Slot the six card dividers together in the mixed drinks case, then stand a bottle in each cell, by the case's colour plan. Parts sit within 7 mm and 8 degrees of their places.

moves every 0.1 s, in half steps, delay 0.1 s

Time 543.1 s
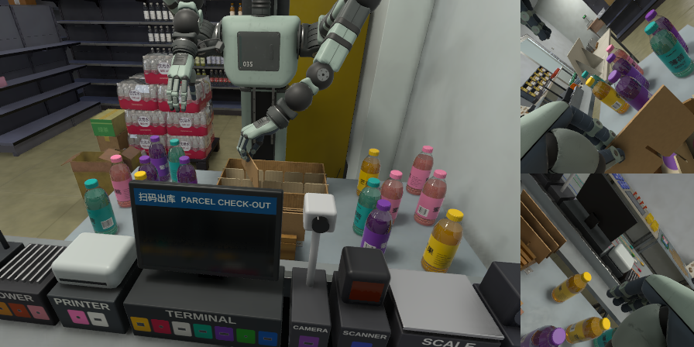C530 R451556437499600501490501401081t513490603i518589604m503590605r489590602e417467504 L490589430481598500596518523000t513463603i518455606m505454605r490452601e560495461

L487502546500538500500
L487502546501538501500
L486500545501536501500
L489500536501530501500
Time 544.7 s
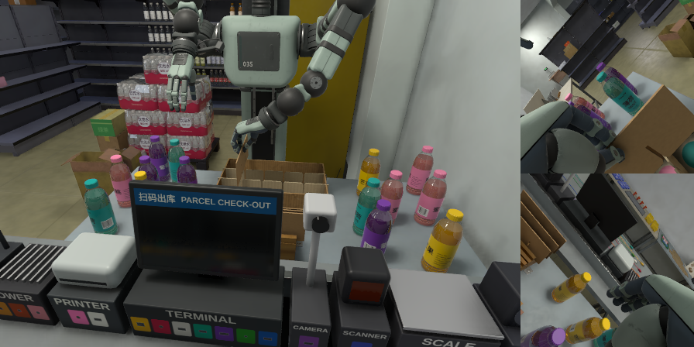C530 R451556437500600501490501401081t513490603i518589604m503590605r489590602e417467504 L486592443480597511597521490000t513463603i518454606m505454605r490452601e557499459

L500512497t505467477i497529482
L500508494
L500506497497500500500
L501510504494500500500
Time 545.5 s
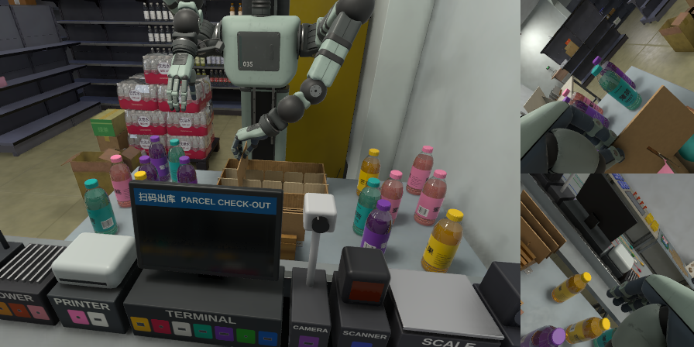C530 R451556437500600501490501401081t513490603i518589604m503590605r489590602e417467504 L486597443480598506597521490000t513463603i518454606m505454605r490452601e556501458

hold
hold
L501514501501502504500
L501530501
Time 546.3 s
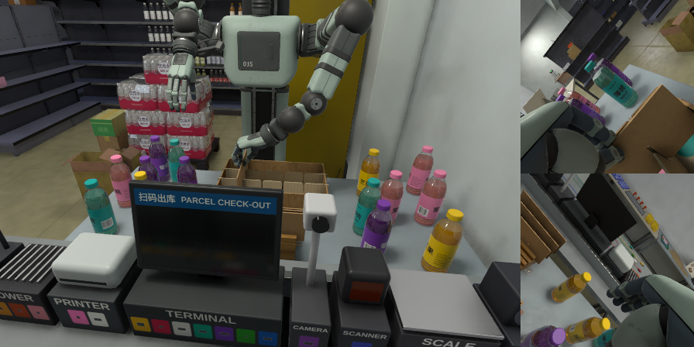C530 R451556437500600501490501401081t513490603i518589604m503590605r489590602e417467504 L486606443477597506596524489000t513462603i518454606m505454605r490452601e555510455

L501546501
L501534501
L501522501
hold
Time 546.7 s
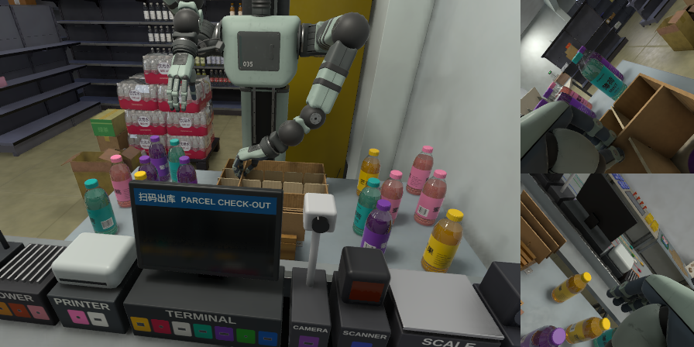C530 R451556437500600501490501401081t513490603i518589604m503590605r489590602e417467504 L486613444476597507596524488000t513462603i518454606m505454605r490452601e554516454

Lt505468478i497530481
hold
Lt503474485i498524487m499508496r501502500
L500502500t501491496i499508497m500503499r500501500
L500500500t500501500i500499500m501500500r500499500
Lm501499500
Li500499500r500499500
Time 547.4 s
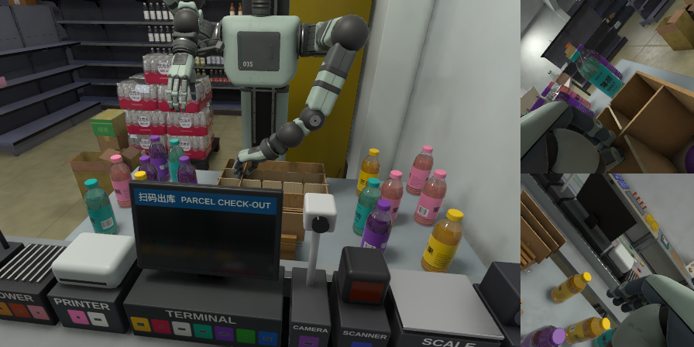C530 R451556437500600501490501401081t513490603i518589604m503590605r489590602e417467504 L486614444477597506596524488000t513464603i518453606m505453605r490452601e554516454

Lt500500499m500499500r500499500
L501496501t500502500i500498500m500497500r500497500
L501478501t499507501i500494499m500494500r500494500
L500458500500498500500t499509501i500494498m499494500r500494501
L502440490500494500500t499507501i500497499m499497500
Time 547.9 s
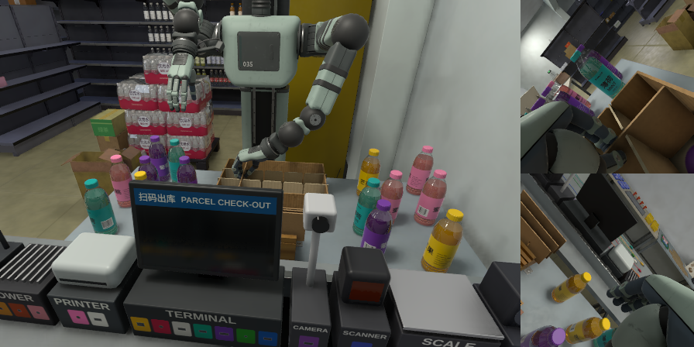C530 R451556437500600501490501401081t513490603i518589604m503590605r489590602e417467504 L486611443477597506596524488007t513468604i518449606m505448605r490447601e555512454

L505436479500486500500t500503501i500501500m499500500r500499501
L510452472500476500500i500502500m499502500r500501500e526466511
L510472469499468499500i500501500m499502500r500502500e526480509
L510486467500462497500r500502500
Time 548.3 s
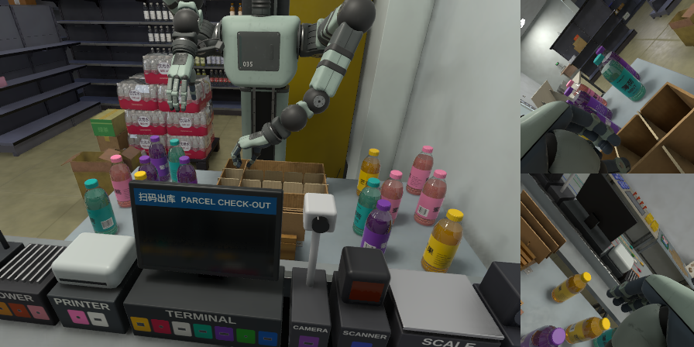C530 R451556437500600501490501401081t513490603i518589604m503590605r489590602e417467504 L487601439476597504597524498013t513473605i518448605m504447605r490445602e558505456

L509490462500462497500r500502500
L511494458501462499500
L511494458499462499500
L511494458499462499500
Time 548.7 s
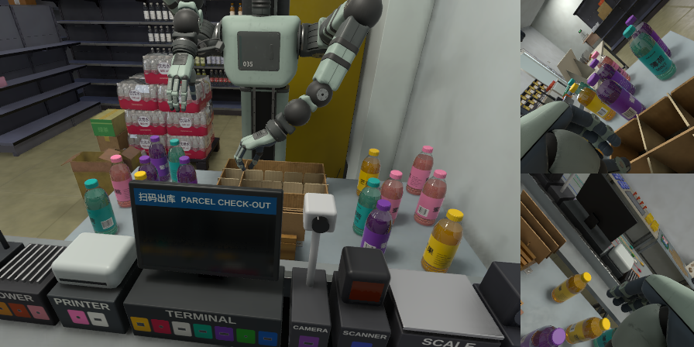C530 R451556437500600501490501401081t513490603i518589604m503590605r489590602e417467504 L489599431478597498594522525012t513473605i518448605m503448605r490447602e561503457

L512492460500462497500
L511492458500462497500
L509494459499464499500
L509494459499464499500
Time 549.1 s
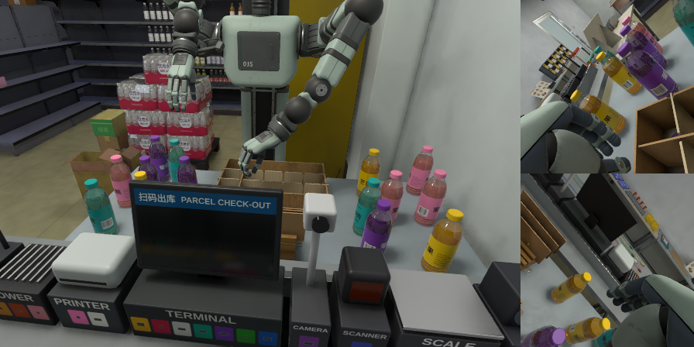C530 R451556437500600501490501401081t513490603i518589604m503590605r489590602e417467504 L492597420481598492582521553012t513473605i518448605m503448605r490448602e561501458

L511494458500462497500
L511492458500462497500
L511492458500462497500
L511494461500462497500
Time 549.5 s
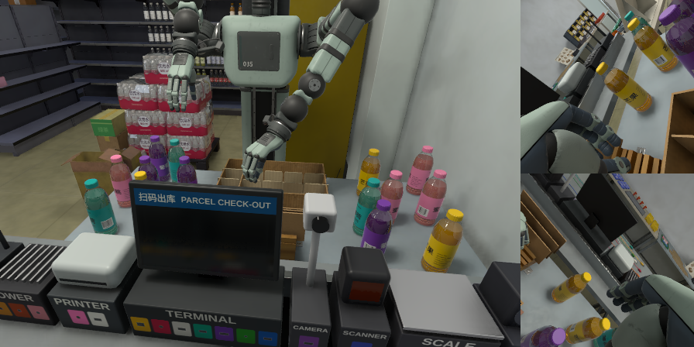C530 R451556437500600501490501401081t513490603i518589604m503590605r489590602e417467504 L494597412484598488567519571012t513473605i518448605m503448605r490448602e558500458

L511494458499462499500
L511494458499462499500
L511492458500462497500
L511494458500462497500e471514494
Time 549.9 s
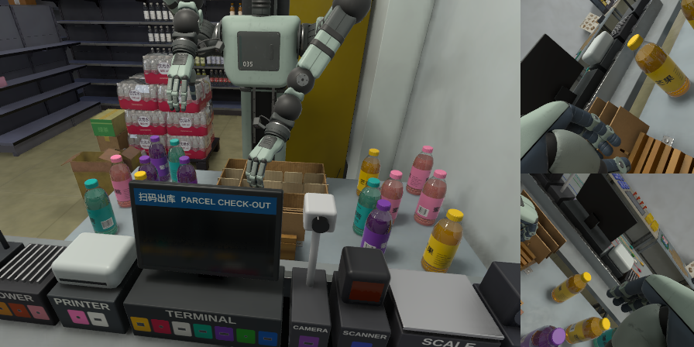C530 R451556437500600501490501401081t513490603i518589604m503590605r489590602e417467504 L496595403489598484546519587012t513473605i518448605m503448605r490448602e553500458

L511494458500462497500
L511494458500462497500
L509492459500464497500
L507494469499472499500
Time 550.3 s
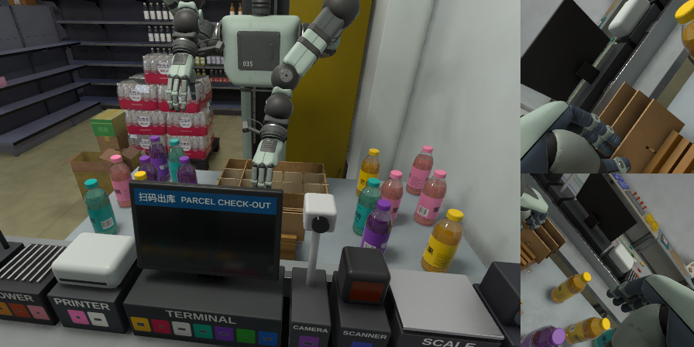C530 R451556437500600501490501401081t513490603i518589604m503590605r489590602e417466504 L499594393496598483520517596012t513473605i518448605m503448605r490448602e546502457

L505494479499480499500
L505498490499488499500
hold
hold
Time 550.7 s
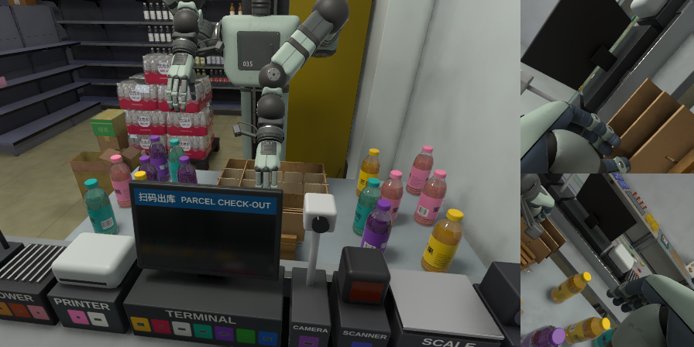C530 R451556437500600501490501401081t513490603i518589604m503590605r489590602e417466504 L500594388499598483504517598012t513473605i518448605m503448605r490448602e541505457

hold
L501516499500502500500
L500532497
L501538499501502501500
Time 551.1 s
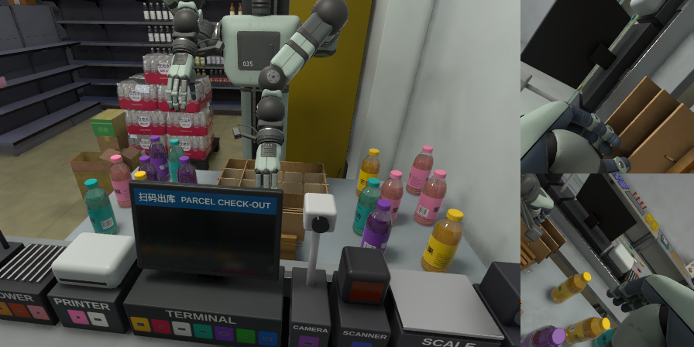C530 R451556437500600501490501401081t513490603i518589604m503590605r489590602e417466504 L500596388500598482505518598012t513473605i518448605m503448605r490448602e541506456

L501532504t500497500i500501500m500501500r500501500
L504524510t500494500i500504500m500505500r500504500
L502518514
L502510509t500494500i500505500m500505500r500504500
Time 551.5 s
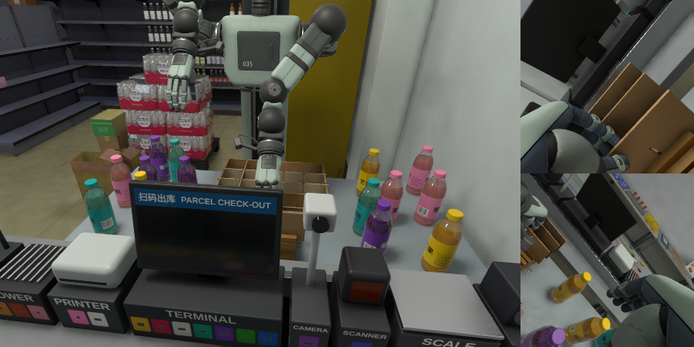C530 R451556437500600501490501401081t513490603i518589604m503590605r489590602e417466504 L500603389499599483505517598007t513470605i518450605m503450605r490450602e540511455

L501504501t500494500i500505500m500501500
L501502501500500500500i500505500r500499500
L501502501t501492497i500504498m500503499r500501500
L500502500t503476488i499513494m501508497r500503499
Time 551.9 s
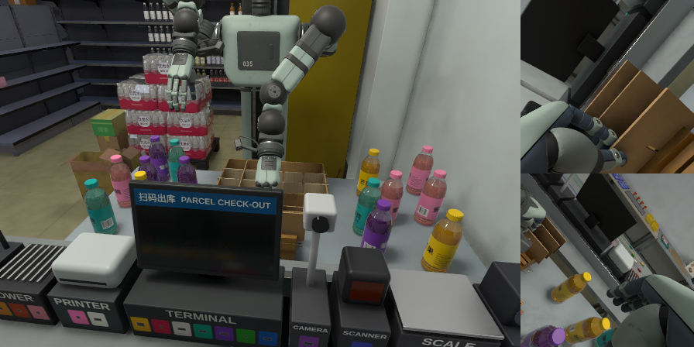C530 R451556437500600501490501401081t513490603i518589604m503590605r489590602e417466504 L500603389499598483505518598000t513465605i518454606m503452605r490451602e540511455

Lt506464476i498521488m501512494r500505498
L501500499t507462472i498523487m501513493r501506498
L501496499t506462473i498524487m500514493
L500482500
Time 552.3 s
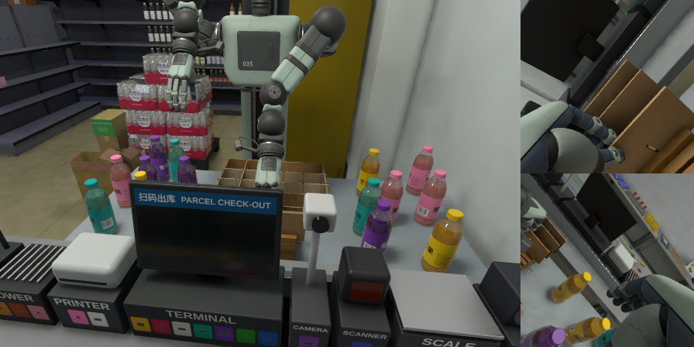C530 R451556437500600501490501401081t513490603i518589604m503590605r489590602e417466504 L500604388499599483506517598000t513463604i518454605m507453605r490452602e540512455

L501464501499502501500i498524486
L501456507499508501500t506462473
L501458513500516500500
L502462520501528501500
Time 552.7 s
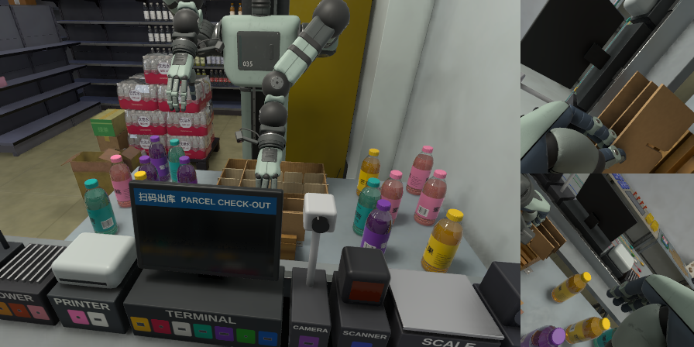C530 R451556437500600501490501401081t513490603i518589604m503590605r489590602e417466504 L500596389497598483512518598000t514463604i518455605m507454605r490454602e543505456

L504466523501534501500
L504470529501538501500
L502476533501538501500m497513492
L502482538501538501500e549488507
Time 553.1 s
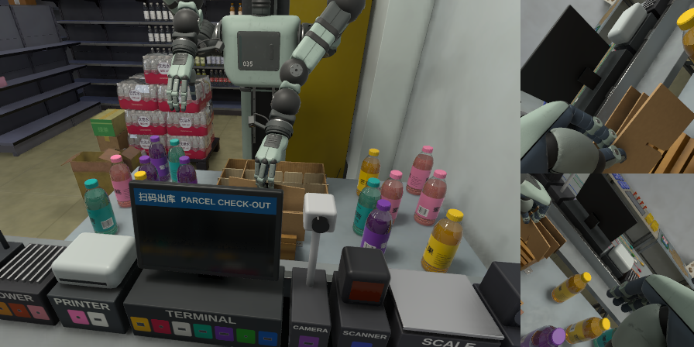C530 R451556437500600501490501401081t513490603i518589604m503590605r489590602e417466504 L500590395492599485537517591000t514463604i518454605m506454605r490454601e553497459

L502488541501538501500e546492507
L500492545503538503500m501511494
L502498547500538503500
L502500547500538503500
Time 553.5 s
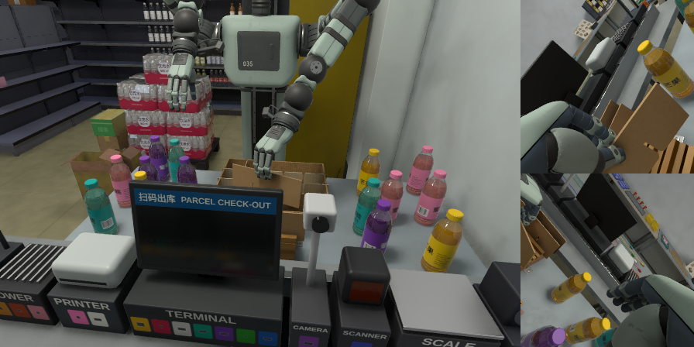C530 R451556437500600501490501401081t513490603i518589604m503590605r489590602e417466504 L500588404487598488560517578000t514463604i518454605m502455604r490456601e562495460

L500500548501538501500
L500500548501538501500
L502502547501538501500
L502502547501538501500
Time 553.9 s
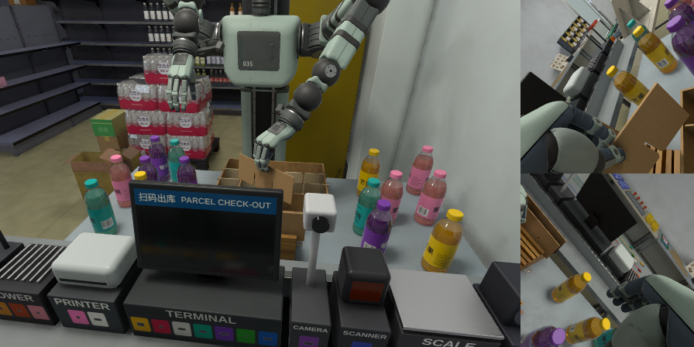C530 R451556437500600501490501401081t513490603i518589604m503590605r489590602e417466504 L500589414484598492579518558000t514463604i518454605m502455604r490455601e567495462

L502500547501538501500
L500500548501538501500
L500500548501538501500
L502502547501538501500
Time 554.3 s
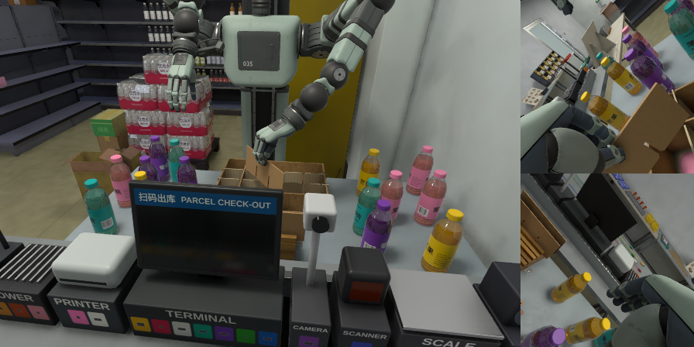C530 R451556437500600501490501401081t513490603i518589604m503590605r489590602e417466504 L500589424481598498592518534000t514463604i518454605m502455604r490455601e570496462

L502502547501538501500
L500500548501538501500
L500500548501538501500
L500500545501536501500
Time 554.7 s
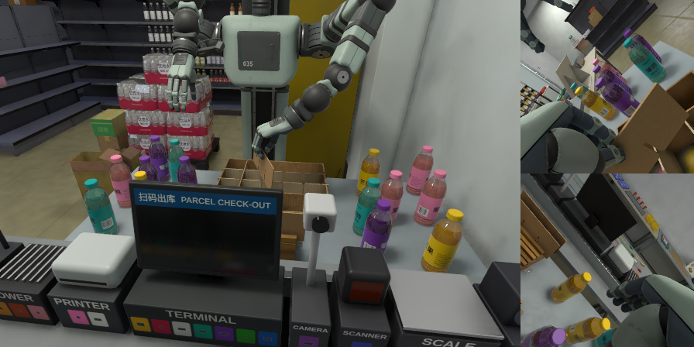C530 R451556437500600501490501401081t513490603i518589604m503590605r489590602e417466504 L501589434480598504598519508000t514463604i518454605m502455604r490455601e570496462

L499502544501536501500
L499500538501530501500
L500500527501520501500t504463473i498526485r500501500
L499500514500510500500
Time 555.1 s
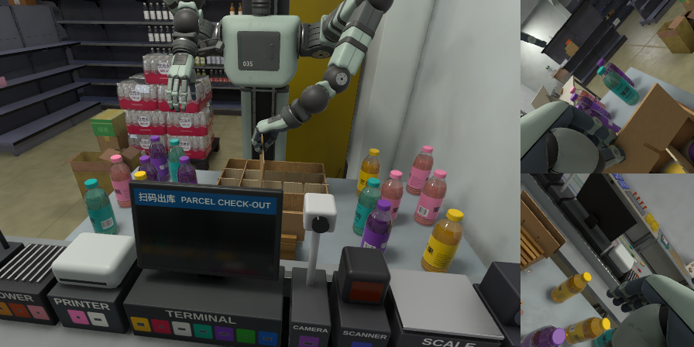C530 R451556437500600501490501401081t513490603i518589604m503590605r489590602e417466504 L500590441481598508597520488000t514463604i518454605m502455604r490455601e568496462

L500500506
hold
L501498501
L501498501500500500500
L501502501502506496500
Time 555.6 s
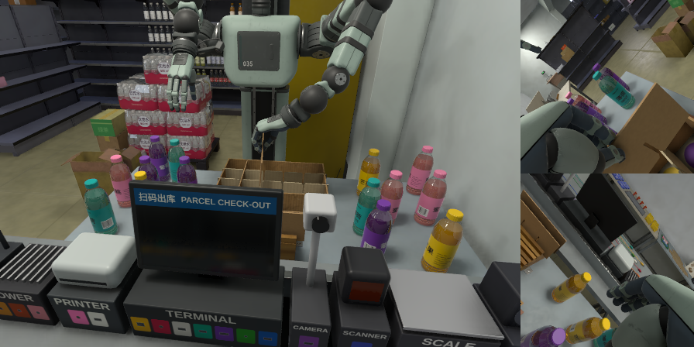C530 R451556437500600501490501401081t513490603i518589604m503590605r489590602e417466504 L500590442481598509597520485000t513463604i517453605m502455605r490455601e568496462

L500506500500510492500
L500510500499512490500
L501510501499510490500
L503512503500506494500
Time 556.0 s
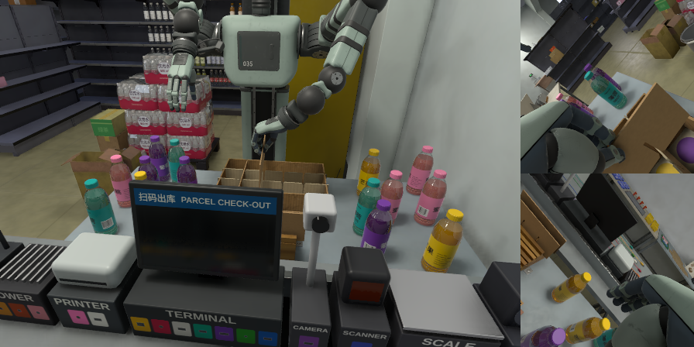C530 R451556437500600501490501401081t513490603i518589604m503590605r489590602e417466504 L501592441488599510597514478000t513463604i517453605m502455605r490455601e563495461

L501512501
L500510497
L500508494
L499508499497500500500
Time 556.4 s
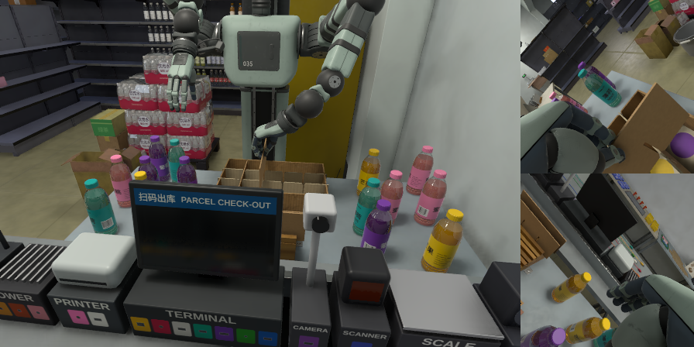C530 R451556437499600501490501401081t513490603i518589604m503590605r489590602e417466504 L501594441489599510596513477000t513463604i517453605m502455605r490455601e562497460

L501510504494500500500
L502512509490500501500t504464474i498526484r500502499
L501510510490500501500
L501506507
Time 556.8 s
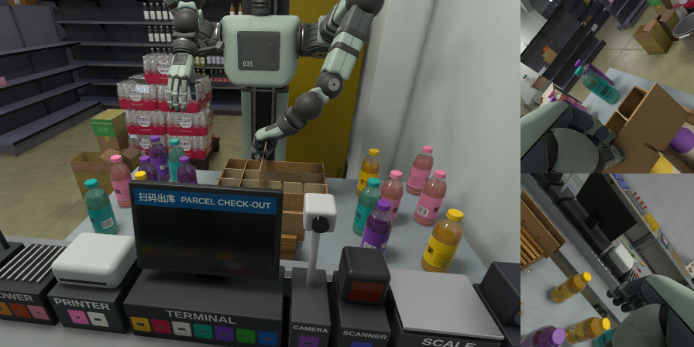C530 R451556437500600501490501401081t513490603i518589604m503590605r489590602e417466504 L501597442489599505596512476000t513463604i518454605m502455605r490455601e562497460

hold
L500500503
hold
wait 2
L500514503499500501500
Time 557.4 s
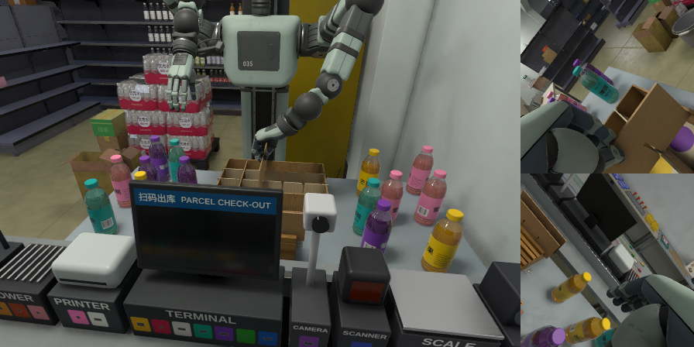C530 R451556437500600501490501401081t513490603i518589604m503590605r489590602e417466504 L501597442489599505596512476000t513463604i518454605m502455605r490455601e562497460

L500530503
L503546503499498501500
L501552501e499546484
L501556501
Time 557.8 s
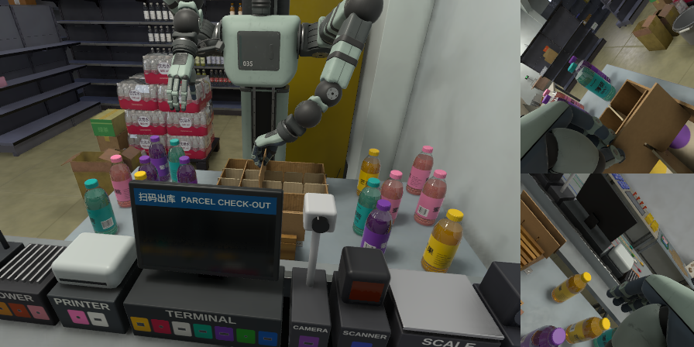C530 R451556437500600501490501401081t513490603i518589604m503590605r489590602e417467504 L501605442487599504596513477000t513463604i518454605m502455605r490455601e561503457

L501554501
L501544501t503464475
L501532501
L500520500
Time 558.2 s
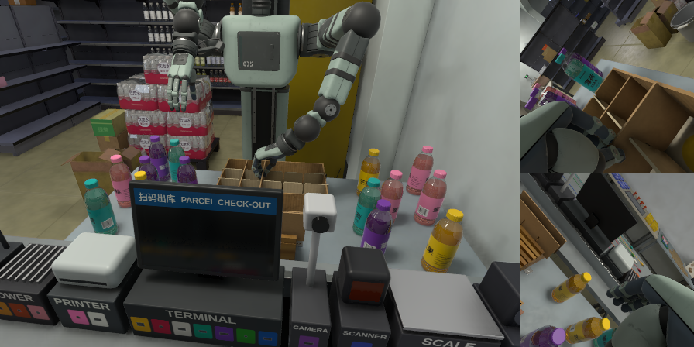C530 R451556437500600501490501401081t513490603i518589604m503590605r489590602e417467504 L501613442487599504596513477000t513463604i518454605m502455604r490455601e560510455

hold
hold
hold
Lt500480490i499515493m501506497r500501500
L501500501t501500500i500501500m500501500r500501500
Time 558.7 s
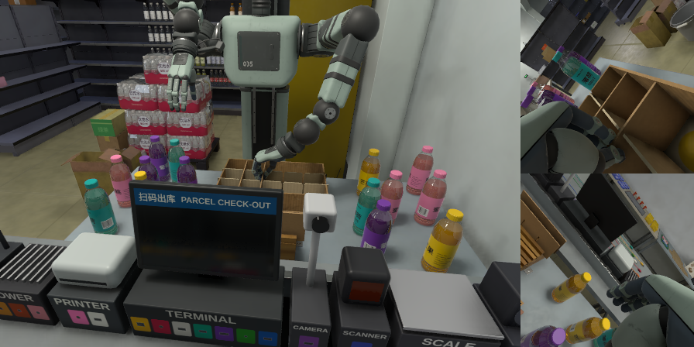C530 R451556437500600501490501401081t513490603i518589604m503590605r489590602e417467504 L501614442487599504596513477000t513463604i519453605m502455605r490455601e560511455

L501500501t500501500i499500500m500499500r500499500
Li497499500
Li499499500m500499500r500498500
L501496501t499500500i500499500m500498500r500498500
L501480501t499504500i500495500m500495500r500495500
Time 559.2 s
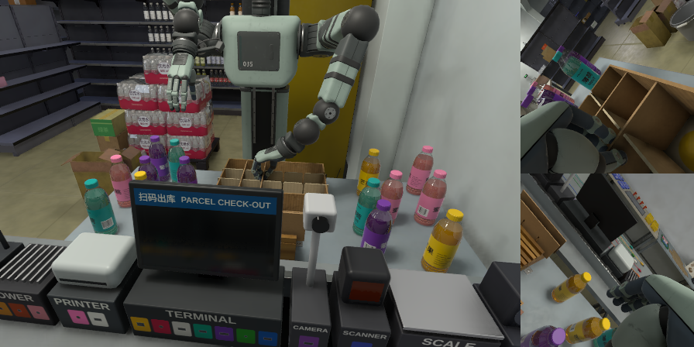C530 R451556437500600501490501401081t513490603i518589604m503590605r489590602e417467504 L501614442488599504596513477000t514465604i518452606m502453605r490454601e560511455

L500458500t499508500i500494499m500493500r500494500
L499440490500494500500m501496500r500496501
L500434479500488500500i500499500
L499450472499478501500i500502500r500499501
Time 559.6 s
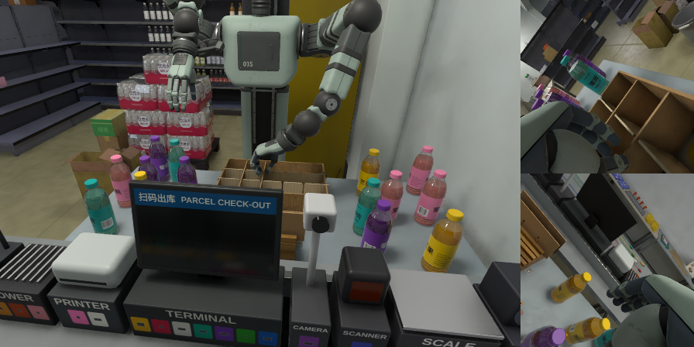C530 R451556437500600501490501401081t513490603i518589604m503590605r489590602e417467504 L501605440488599503597513480013t513472604i518446605m503447605r490448602e562503458

L500472470499468501500
L499484466499462501500
L499488460499462501500
L498492459500462500500
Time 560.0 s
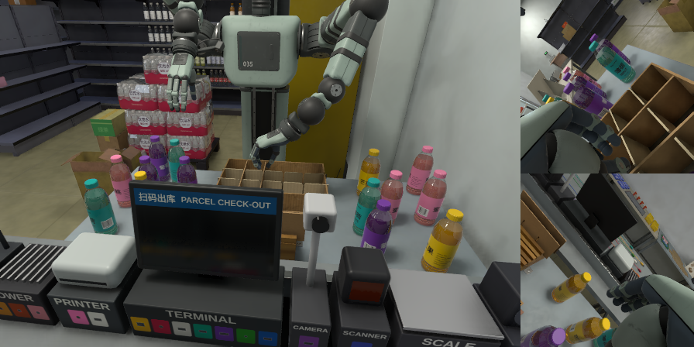C530 R451556437500600501490501401081t513490603i518589604m503590605r489590602e417467504 L501599433486599499599514503013t513473604i518448605m503448605r490448602e566500459

L498492459497464500500
L498492459497464500500
L498492459499464501500
L500492457499462501500e501504499
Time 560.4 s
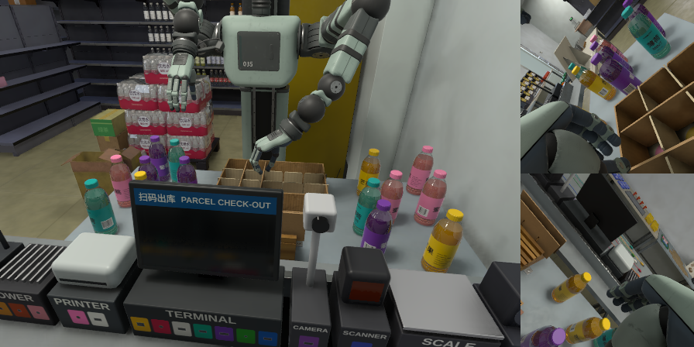C530 R451556437500600501490501401081t513490603i518589604m503590605r489590602e417467504 L501598425487599495596514526013t513473604i518448605m503448605r490448602e566500460

L500492457499462501500e499504499
L498490459499464501500e492502497
L498490459497464500500e486500496
L498492459497462500500
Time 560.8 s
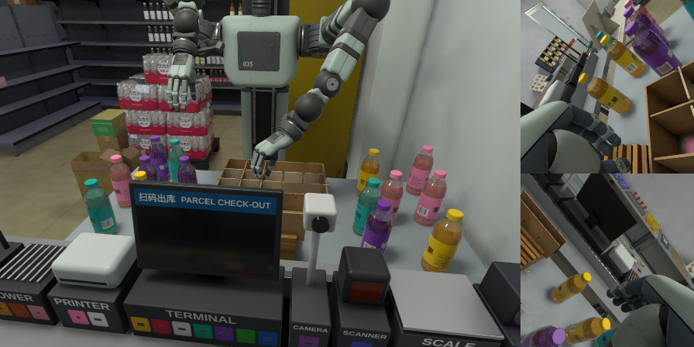C530 R451555437499600501490501401081t513490603i518589604m503590605r489590602e417466504 L500596414488599491583515554013t513473604i518448605m503448605r490448602e565499459

L499492460500462500500
L500492457500464500500
L498490456497464500500
L498492459497462500500
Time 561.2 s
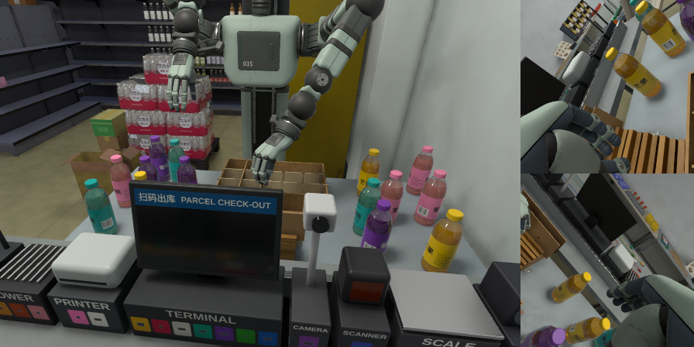C530 R451556437500600501490501401081t513490603i518589604m503590605r489590602e417466504 L500594405490599488566515574013t513473604i518448605m503448605r490448602e560499459

L498490459499462501500
L498490459499462501500
L500490457499462501500
L498492459497464500500
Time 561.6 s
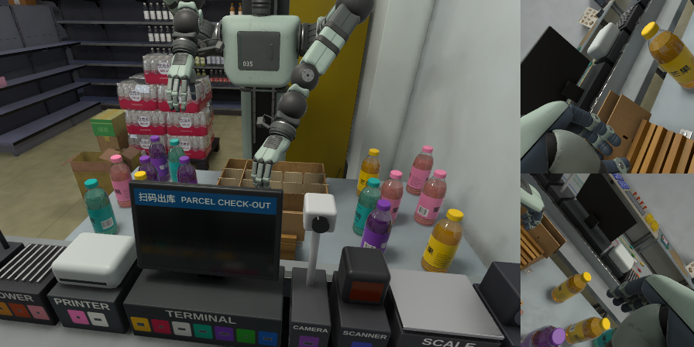C530 R451556437500600501490501401081t513490603i518589604m503590605r489590602e417466504 L500593395493599485543517589013t513473604i518448605m503448605r490448602e553500458

L500492457497464500500
L500492457500464500500
L499492460500464500500
L499492469497470500500
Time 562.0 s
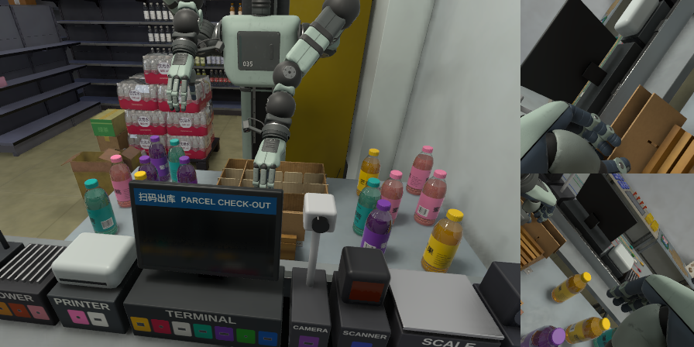C530 R451556437500600501490501401081t513490603i518589604m503590605r489590602e417466504 L500591386497599483518517597013t513473604i518448605m503448605r490448602e544504457

L500494479497480500500
L501496489500490500500
hold
hold
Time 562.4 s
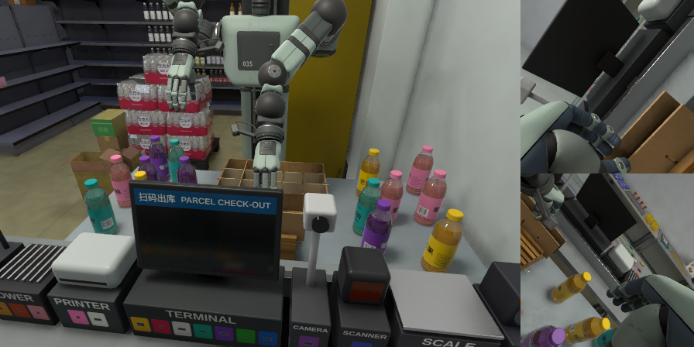C530 R451556437500600501490501401081t513490603i518589604m503590605r489590602e417466504 L499591382500598482505518598013t513473604i518448605m503448605r490448602e540506456

hold
L501518499499500501500
L502536496
L501540499
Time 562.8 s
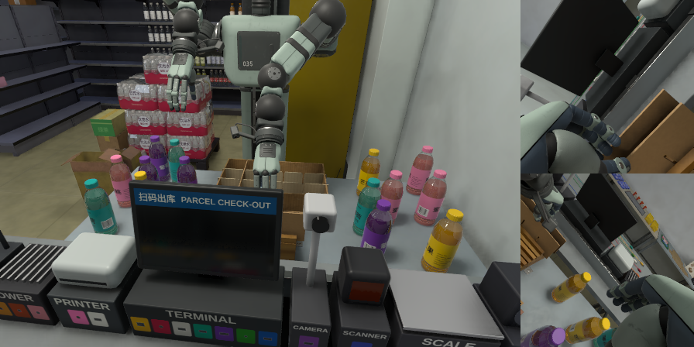C530 R451556437500600501490501401081t513490603i518589604m503590605r489590602e417466504 L500594381499598482505518598013t513473604i518448605m503448605r490448602e539509456

L501532504t500499500i500501500m500501500r500502500
L501524513t500495500i500504500m500504500r500505500
L502518517r500505500
L502510511i500504500m500504500r500506500
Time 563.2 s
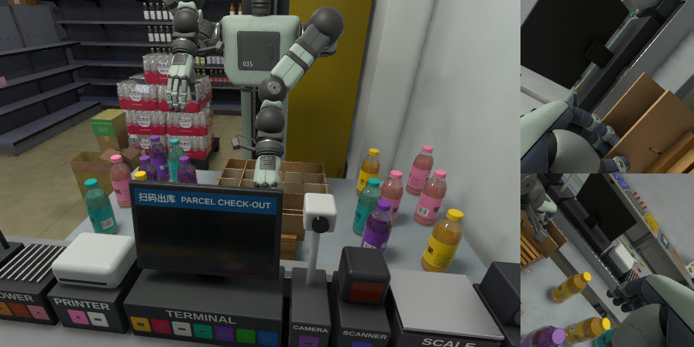C530 R451556437500600501490501401081t513490603i518589604m503590605r489590602e417466504 L500600383499598482505518598007t513470604i518451605m503450605r490451603e539512455

L503504503t500496500i500504500m500504500r500501499
Lt500496500i500499500m500499500r500501499
L501504501t500496500
L501502501t500499500i499501500m500501500
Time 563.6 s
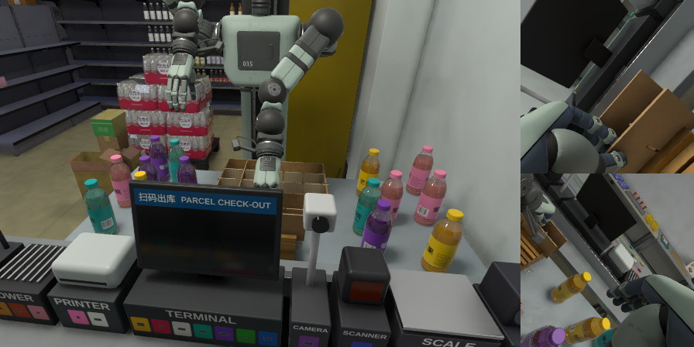C530 R451556437500600501490501401081t513490603i518589604m503590605r489590602e417466504 L500601382499598482505518598002t513466604i518452605m503451605r490451602e539513455

Lt502485493i499511496m501506498r500503499
L501498499t504471483i498520491m501511495r500505498
L501496499t506464474i498524487m501513493r501507497
L500480500
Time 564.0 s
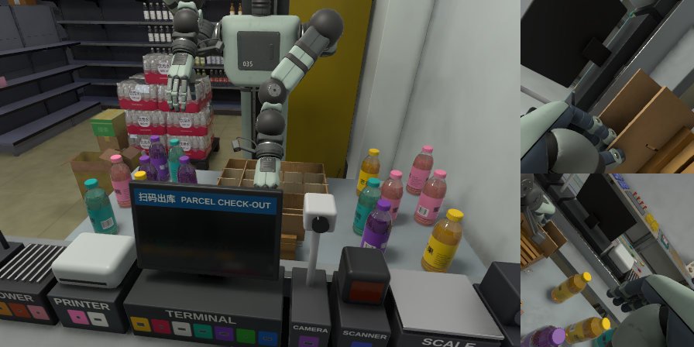C530 R451556437500600501490501401081t513490603i518589604m503590605r489590602e417466504 L500601382499598482505518598000t513463603i519454605m504453605r489452602e538513455

L500464503
L502458509501508501500t506466476e525472504
L506462516501518501500
L510466523501528501500i498525486r500504498
